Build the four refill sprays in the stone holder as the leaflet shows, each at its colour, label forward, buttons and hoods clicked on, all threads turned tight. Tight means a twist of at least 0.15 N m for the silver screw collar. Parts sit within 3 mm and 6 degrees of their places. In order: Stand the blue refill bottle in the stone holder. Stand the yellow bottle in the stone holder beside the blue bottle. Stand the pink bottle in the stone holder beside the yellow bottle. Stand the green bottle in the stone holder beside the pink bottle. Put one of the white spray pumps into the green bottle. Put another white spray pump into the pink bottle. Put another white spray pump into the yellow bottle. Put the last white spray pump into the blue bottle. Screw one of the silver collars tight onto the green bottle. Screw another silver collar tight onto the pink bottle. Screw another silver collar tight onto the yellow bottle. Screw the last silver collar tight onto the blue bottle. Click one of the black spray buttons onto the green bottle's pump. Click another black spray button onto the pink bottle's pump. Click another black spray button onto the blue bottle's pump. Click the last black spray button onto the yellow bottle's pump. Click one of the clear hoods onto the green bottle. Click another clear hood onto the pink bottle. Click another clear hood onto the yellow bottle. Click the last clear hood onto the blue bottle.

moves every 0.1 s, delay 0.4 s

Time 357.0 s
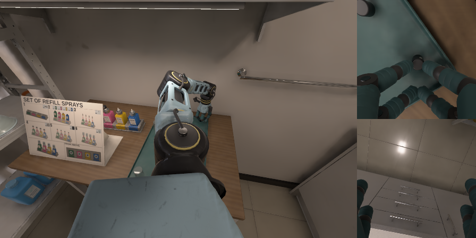C541 R625561186500600500493500600112t519434631i519566631m481566631r481434631e565520141 L540642408500600501577500564009t518514631i519489631m481495631r481508631e497555353 E586541

hold
hold
hold
Lt500498499i500504498m500503498r500497499
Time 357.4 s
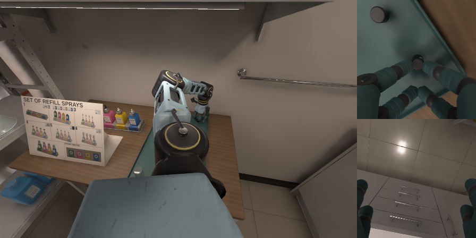C541 R625561187500600500493500600112t519434631i519566631m481566631r481434631e565520141 L537642407500600501577500564009t518514631i519489631m481495631r481508631e493555353 E586541

Lt500499500i500501500m500501500r500499500
Lt500501500i500499500m500499500r500501500
Lt500503500i500497500m500497500r500503500
Lt500505500i500495500m500495500r500505500
Lt500510500i500489500m500485500r500511500
L499499499t500508500i500492500
Lt500502500r500508500
hold
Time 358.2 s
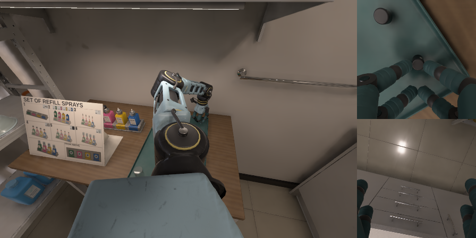C541 R625561187500600500493500600112t519434631i519566631m481566631r481434631e565520141 L536642407500600501577500564013t518516631i519487631m481494631r481510631e492555352 E586541

Lt500497500i500500499
hold
L498501499
L498503499
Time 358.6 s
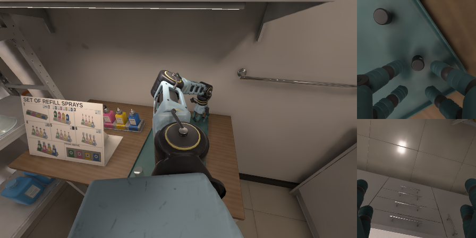C541 R625561186500600500493500600112t519434631i519566631m481566631r481434631e565520141 L536642407500600500577500564028t518523631i519479632m481480631r481520631e492555352 E586541

L498505499
L498505499499500500500
hold
hold
hold
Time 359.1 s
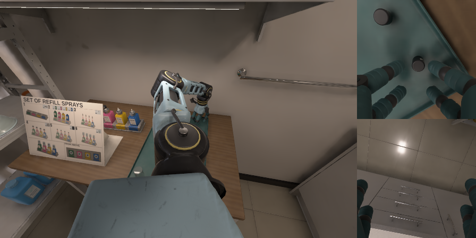C541 R625561186500600500493500600112t519434631i519566631m481566631r481434631e565520141 L536643407500600500577500564026t518521631i519479631m481479631r481521631e492555352 E586541

hold
Lt500495500i500504500m500505500r500495500
hold
Lt500495500m500506500
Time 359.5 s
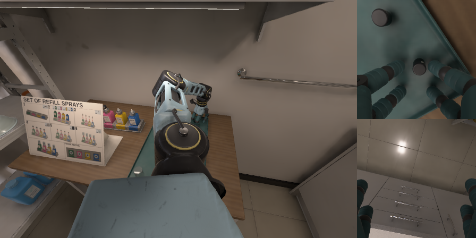C541 R625561186500600500493500600112t519434631i519566631m481566631r481434631e565520141 L535644407500600499577500564026t518521631i519479631m481479631r481521631e493555353 E586541

Lt500495500i500504500m500506500r500495500
Lt500495500i500504500m500505500r500495500
Lt500495500m500505500
Lt501500500i500499500m500506500r500495500
Lt500501500m500506500r500495500
Lm500506500r500495500
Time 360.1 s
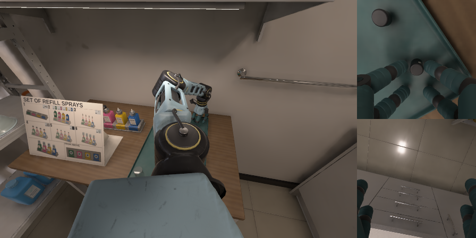C541 R625561186500600500493500600112t519434631i519566631m481566631r481434631e565520141 L535644407500600499577500564015t518515631i519483631m481486631r481515631e493555353 E586541

Lm500505500r500495500
Lr500495500
Lt500496499i500504499m500504498r500497499
Lt500492497i500510497m500511495r500491495
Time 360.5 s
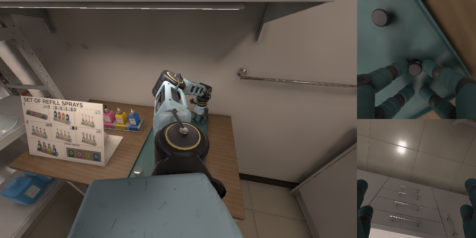C541 R625561186500600500493500600112t519434631i519566631m481566631r481434631e565520141 L535644407500600500577500564014t519514631i519483631m481491631r481511631e493555353 E586541

Lt500494499i500504500m500502499r500497499
Lt500498499i500504499m500506498r500494498
Lt500495497i500510496m500512494r500488495
Lt500491496i500517493m500518491r500482491
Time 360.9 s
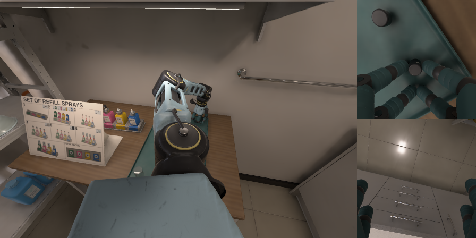C541 R625561186500600500493500600112t519434631i519566631m481566631r481434631e565520141 L535644407500600499577500564014t518514631i519483631m481494632r481507632e493555352 E586541

hold
L499494499i500515494
L499486499e493502498
L499473499
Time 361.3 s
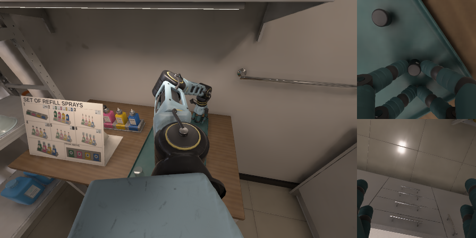C541 R625561186500600500493500600112t519434631i519566631m481566631r481434631e565520141 L535644407500600500577500564012t518512631i519484631m481495631r481507631e493555353 E586541

L500459498
L499448498
L499440498
L498438499
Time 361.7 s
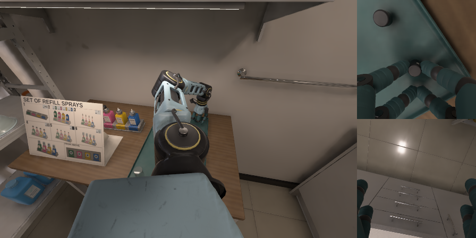C541 R625561186500600500493500600112t519434631i519566631m481566631r481434631e565520141 L535642407500600500577500564010t518511630i519485630m481495631r481506631e492555352 E586541

L498440499
L499449499e498498499
L499461499e501500500
L499475499
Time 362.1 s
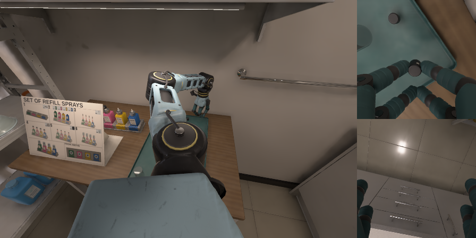C541 R625561186500600500493500600112t519434631i519566631m481566631r481434631e565520141 L536627407500600500577500564010t518511630i519485630m481495631r481506631e485554351 E586541

L499487499
hold
hold
L500498498
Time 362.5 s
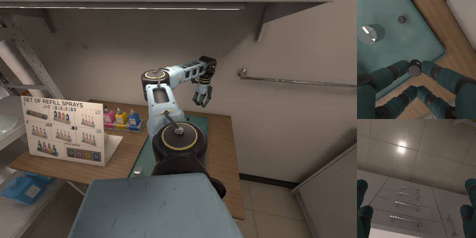C541 R625561186500600500493500600112t519434631i519566631m481566631r481434631e565520141 L535608407500600500577500564010t518511630i519485630m481495631r481506631e483553351 E586541

hold
B499500501
L499499499 B493502511
B482504528
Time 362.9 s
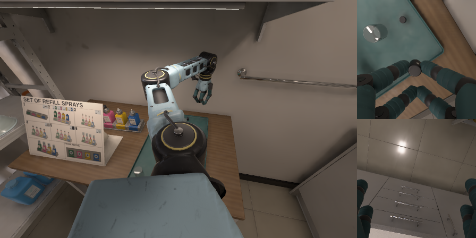C541 R625561186500600500493500600112t519434631i519566631m481566631r481434631e565520141 L535605407500600500577500564010t518511630i519485630m481495631r481506631e483553351 E586541

B472507544
B465508554
B464508555
B469507548
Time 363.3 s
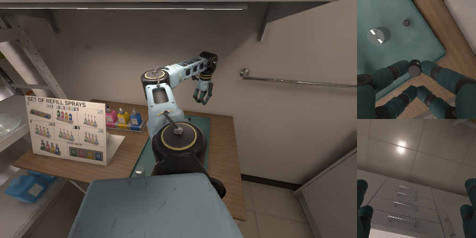C541 R625561187499600500493500600112t519434631i519566631m481566631r481434631e563520141 L535605407499600500577501564010t518511630i519485630m481495631r481506631e484553351 E586541

B479505533
B490502516
B492503513
B485508526
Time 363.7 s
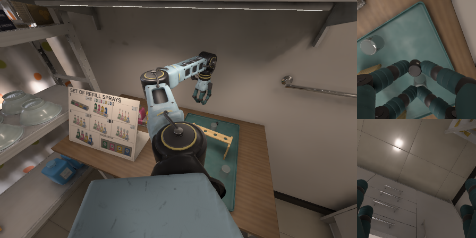C541 R625560186500600500493500600112t519434631i519566631m481566631r481434631e566520138 L535606407500600499577500564010t518511630i519485630m481495631r481506631e488553349 E586541

B475513543
B468516554
B466516555
B471514548
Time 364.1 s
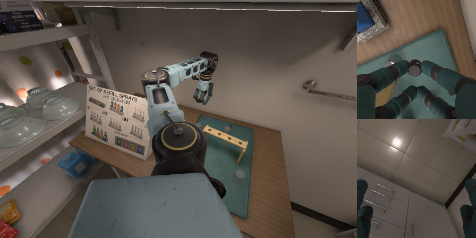C541 R625562186499600501493499600112t519434631i519566631m481566631r481434631e564520141 L535605407499600500577500564010t518511630i519485630m481495631r481506631e484553351 E586541

B481510533
B492504514
hold
hold
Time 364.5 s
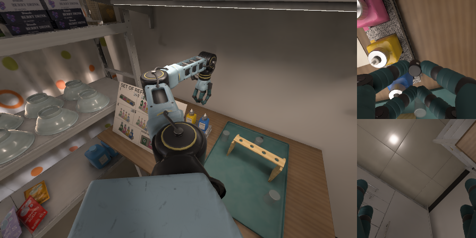C541 R625559186500600499493501600112t519434631i519566631m481566631r481434631e566520137 L535606406500600499577500564010t518511630i519485630m481495631r481506631e488553348 E586541

hold
hold
hold
hold
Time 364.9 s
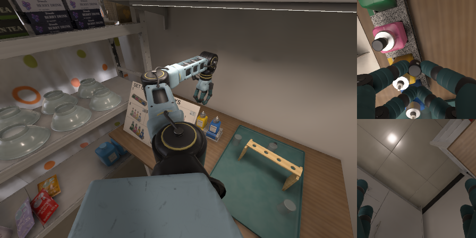C541 R626561186499600500493500600112t519434631i519566631m481566631r481434631e565520141 L536605406500600500577500564010t518511630i519485630m481495631r481506631e483553351 E586541

hold
hold
hold
hold
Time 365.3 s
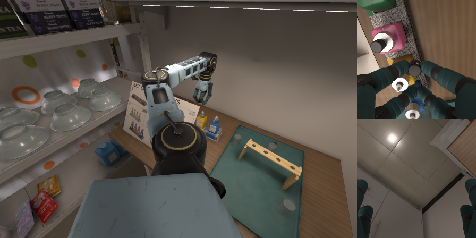C541 R625560187500600500493500600112t519434631i519566631m481566631r481434631e566520141 L536605407500600499577500564010t518511630i519485630m481495631r481506631e484553350 E586541

hold
hold
E494503
E479508
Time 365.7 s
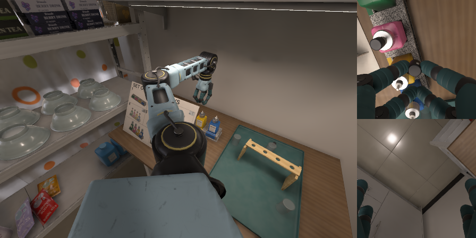C541 R625561187499600500493500600112t519434631i519566631m481566631r481434631e565520141 L535605407500600500577500564010t518511630i519485630m481495631r481506631e483553351 E586541

E465513
E466513
hold
hold
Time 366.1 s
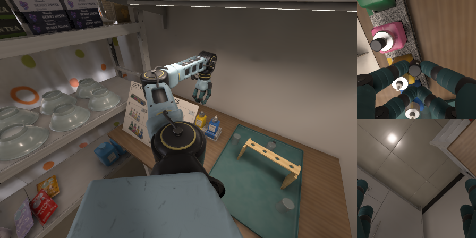C541 R626561188500600500492500600112t519434631i519566631m481566631r481434631e566520142 L533605407500600500576500565010t518511630i519485630m481495631r481506631e482553350 E585542

Lm500516491r500484491
Lm500515491r500485491
Lt500492497i500515493
Lm500514491r500486492
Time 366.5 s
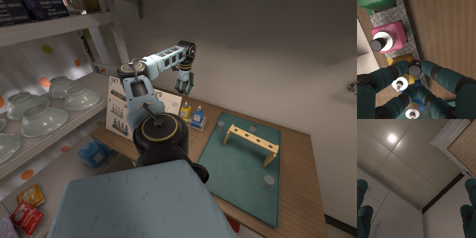C544 R630559205500600500479500598112t519434631i519566631m481566631r481434631e576519152 L510604410500600500567500574010t518511630i519485630m481495631r481506631e466551347 E578545

hold
L500495498500498500500
L501487497500495500500m500515492
L504482495500486500500r500485492
L508482492500474500500i500514494
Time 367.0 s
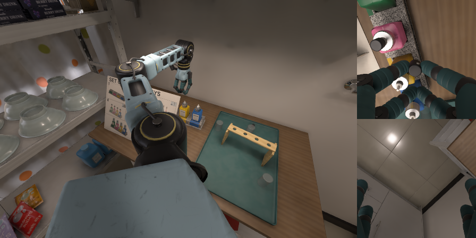C544 R630559206500600500479500598112t519434631i519566631m481566631r481434631e577519152 L509604411500600500567500574010t518511631i519485630m481495631r481506630e465551347 E577545

L511487489500463500500m500516492
L513492487500456500500
L515496486500452500500r500484492e501501501
L515499485499451500500e502502501
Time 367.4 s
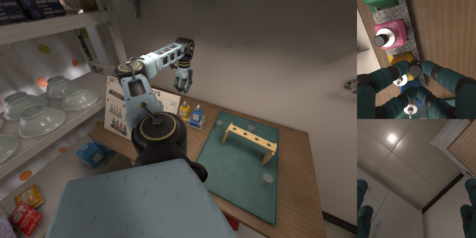C544 R630559206500600500479500598112t519434631i519566631m481566631r481434631e577519152 L509601410500600499562500579010t518512631i519486630m481495630r481506630e465551347 E577545

L516500485499450500500e502502501
L515501485499450500500e502501501
L515502486499450500500e502500501
L515504486499450500500e502500501
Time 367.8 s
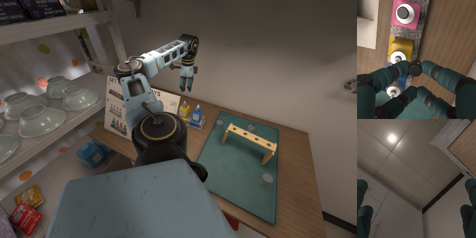C544 R630559206500600500479500598112t519434631i519566631m481566631r481434631e577519152 L514597406500600500518500598010t518512631i519486630m481495630r481506630e465550347 E577545

L515504486499450500500e504500502
L515505485500450500500e502501501
L515504486500452500500e503501501
L514504486500454499500e502501501
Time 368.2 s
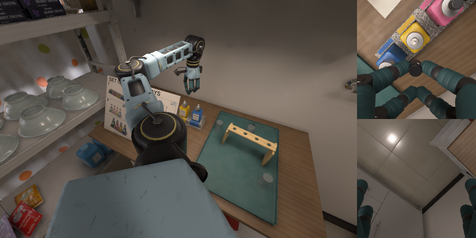C544 R630559206500600500479500598112t519434631i519566631m481566631r481434631e577518152 L519598402500600499459500591010t518512631i519486630m481495631r481506630e465551347 E577545

L512504488499461499500e503500501
L509503491499470499500e502500501
L505502494499481500500e503500501
L502500496500490500500e502500501
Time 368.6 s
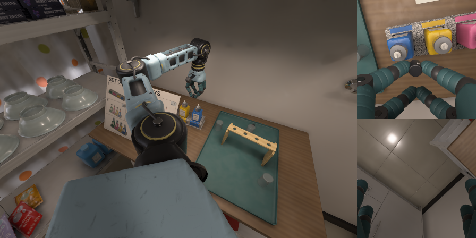C544 R630559206500600500479500598112t519434631i519566631m481566631r481434631e577518152 L525600397500600500415500553010t518512631i519486630m481495631r481506630e466551348 E577545

Le501500501
hold
hold
hold
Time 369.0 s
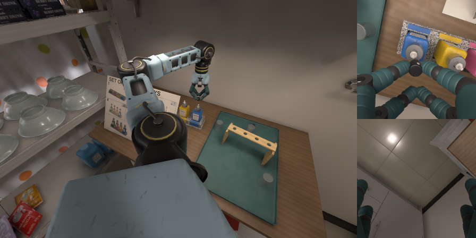C544 R630559206500600500479500598112t519434631i519566631m481566631r481434631e577518152 L528601394501600499401501516010t518512631i519486630m481495631r481506630e467551348 E577545

L500505499499500501500
L500511500
L500515500500500502500
L499514499
L499509499
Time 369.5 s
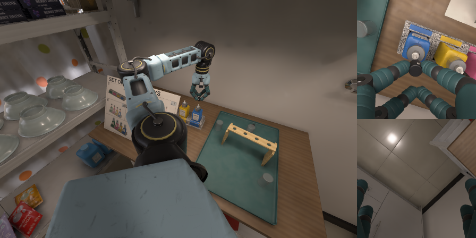C544 R630559206500600500479500598112t519434631i519566631m481566631r481434631e577518152 L529601394501600499401501513010t518512631i519486630m481495631r481506630e467551348 E577545

hold
hold
hold
L499502499t500489495i500517493m500519490r500481491
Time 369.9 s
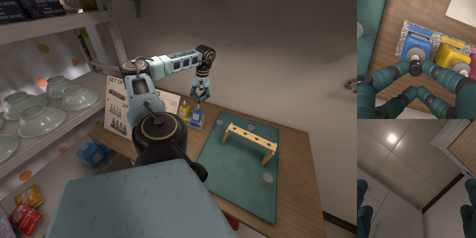C544 R630559206500600500479500598112t519434631i519566631m481566631r481434631e577518152 L529606394499600499401499513010t518512631i519486630m481495631r481506630e468551348 E577545

L499504499t500487494i500519491m500522488r500479489
L499506498i500520491r500478488
L499506498
L499506499m500522487
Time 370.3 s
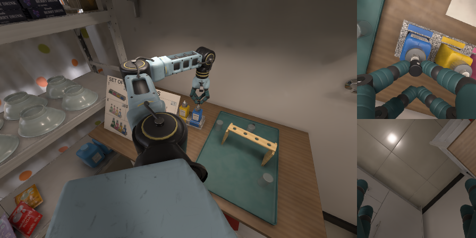C544 R630559206500600500479500598112t519434631i519566631m481566631r481434631e577518152 L529607394499600499401499513010t518512631i519486630m481495631r481506630e468551349 E577545

L499506499
L499506499
L499506499
hold
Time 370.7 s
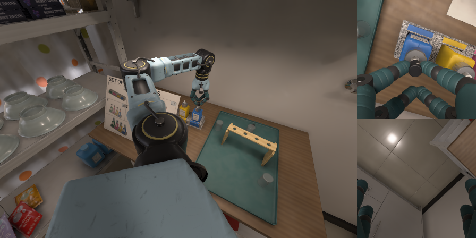C544 R630559206500600500479500598112t519434631i519566631m481566631r481434631e577518152 L529609394499600499401499513009t518511630i519486630m481495631r481506631e468551349 E577545

hold
hold
hold
hold
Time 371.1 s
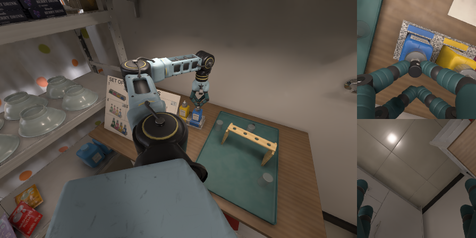C544 R630559206500600500479500598112t519434631i519566631m481566631r481434631e577519153 L529611394499600499401499513009t518511630i519486630m481495631r481506631e468551349 E577545

L499500500500500500500
hold
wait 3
L499499499500500500500
Lr500479488
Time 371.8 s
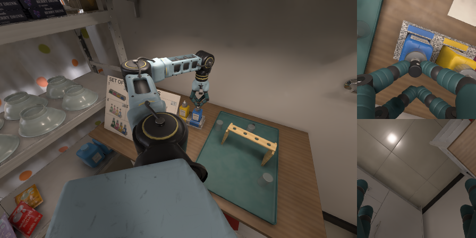C544 R630559206500600500479500598112t519434631i519566631m481566631r481434631e577519153 L529610394499600498401499513009t518511630i519486630m481495631r481506631e468551349 E577545

Lm500521487r500480488
Li500520490
Lm500520487
L499499499r500481487
Lm500519487
Lm500518487r500482488
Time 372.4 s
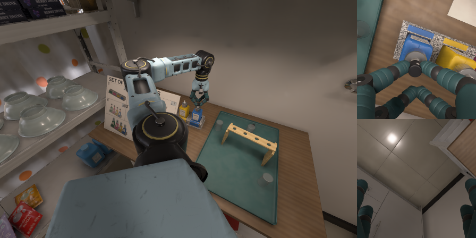C544 R630559206500600500479500598112t519434631i519566631m481566631r481434631e577518153 L529610394499600498401499513009t518511630i519486630m481495631r481506631e468551349 E577545

Lt500489496i500519492m500515490r500485490
Lt500495498i500509496m500504496r500496496
Lt500501500i500499500m500494501r500506501
Lt500502500i500497500m500492501r500509501
Lt500504500i500496500m500490501r500510501
Lt500509500i500491500m500484501r500515501
Lt500509500i500490501m500487501r500511501
Lt500505500i500494501m500491501
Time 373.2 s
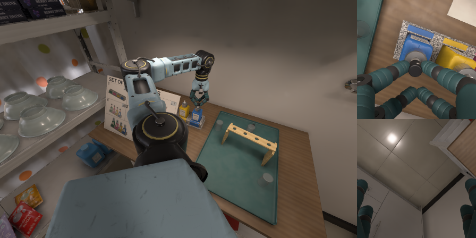C544 R630559206500600500479500598112t519434631i519566631m481566631r481434631e577518152 L529610394499600498401499513012t518512630i519484630m481493629r481508629e468551349 E577545

Li500500501r500503501
L500499500i500504500m500499500
L501499502502500499500i500504500m500501500r500499500
Lr500499500
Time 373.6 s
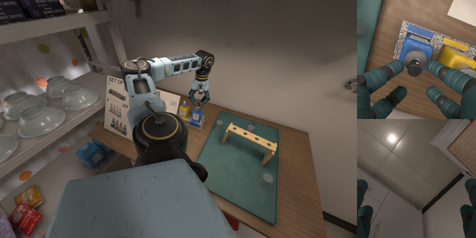C544 R630559206500600500479500598112t519434631i519566631m481566631r481434631e577518152 L529610394499600498401499513030t518521631i519475631m481478631r481522630e468551349 E577545

L501499501
Lr500499500
Lr500499500
Lm500501500
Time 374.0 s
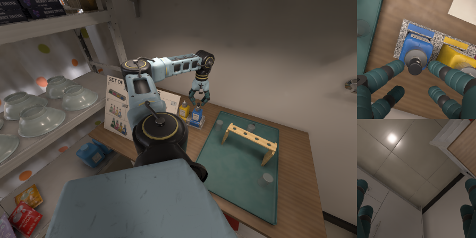C544 R630559206500600500479500598112t519434631i519566631m481566631r481434631e577518152 L529610395499600499401500513026t518521631i519479631m481477631r481523631e468551349 E577545

Lr500499500
Lt500496500i500504500m500504500r500495500
Lm500504500
Li500504500m500504500
Lt500496500i500504500m500504500r500495500
Li500504500m500504500r500495500
Lt500496500i500504500m500504500
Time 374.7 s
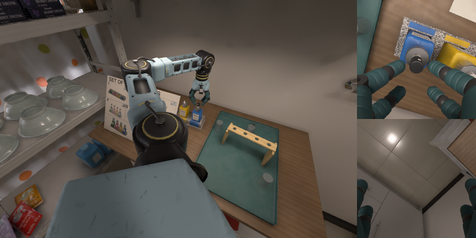C544 R630559206500600500479500598112t519434631i519566631m481566631r481434631e577518152 L529610395500600499401500513025t518520631i519480631m481479631r481521631e468551349 E577545

Lt500496500i500504500m500504500r500495500
Lt500501500i500499500m500504500r500495500
Li500499500m500504500
Lt500502500m500504500r500495500
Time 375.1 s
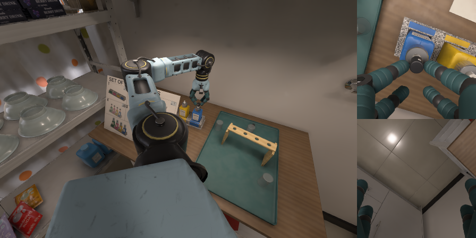C544 R630559206500600500479500598112t519434631i519566631m481566631r481434631e577518152 L529610395500600499401500513015t518515631i519484631m481484631r481516631e468551349 E577545

Lm500504500r500495500
Lm500504500
Li500501500m500501500
Lt500494498i500511496m500508496r500492496
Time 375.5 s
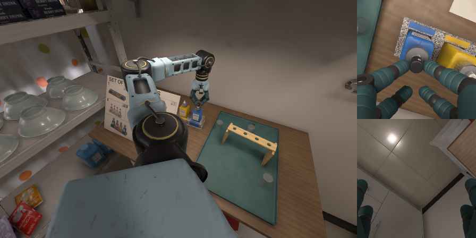C544 R630559206500600500479500598112t519434631i519566631m481566631r481434631e577518152 L529610395500600499401500513015t518515631i519484631m481488631r481510631e469551349 E577545

Lt500495500i500506500m500505500r500498500
Lt501500500i500501500m500503500r500499500
Lt500495498i500508497m500508497r500492496
Lt500490495i500518491m500516491r500483490
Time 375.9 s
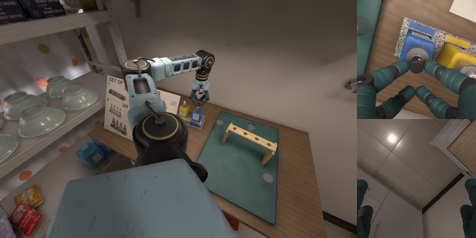C544 R630559206500600500479500598112t519434631i519566631m481566631r481434631e577518152 L529610395500600499401500513015t518516631i519484631m481491631r481506631e468551349 E577545

Lt500486494i500522489m500521488r500478487
L498499498500496500500m500520488
L498499498500493500500r500479488
L497499499500490500500
L497499499500490500500
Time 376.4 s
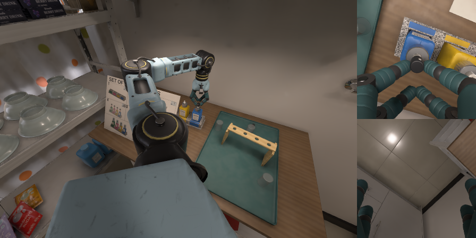C544 R630559206500600500479500598112t519434631i519566631m481566631r481434631e577518152 L529610395500600499401500513011t519514630i519487631m481494631r481505631e468551349 E577545

L498499499
hold
hold
hold
